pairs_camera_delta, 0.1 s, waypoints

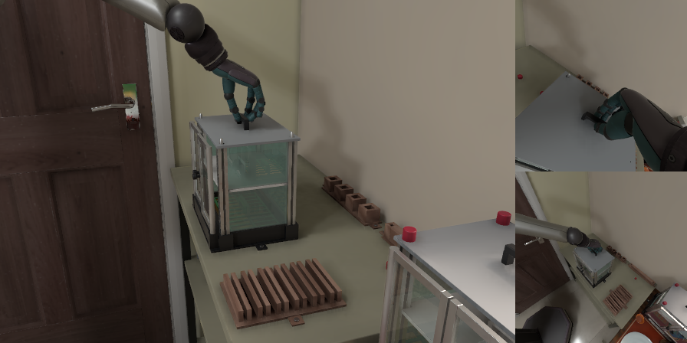R -36 -130 1016, 2 91 41, 96 -13 24, 8, tips 13 37 125, 22 58 127, 5 61 124, -14 61 121, -28 77 109. Base. Camera 506, -1 -94 -35

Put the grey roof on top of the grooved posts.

position x=+1 y=+0 z=+0 rotation rx=-0.2 ry=+0.3 rz=-0.3 grip=-8 thumb thumb_x=-1 thumb_y=+19 thumb_z=-7 index index_x=-1 index_y=-8 index_z=-3 middle middle_x=+0 middle_y=-1 middle_z=+0 ring ring_x=+1 ring_y=-1 ring_z=+1 little little_x=+1 little_y=-1 little_z=+0 | base forward=+0 left=+0 turn_left=+0.0
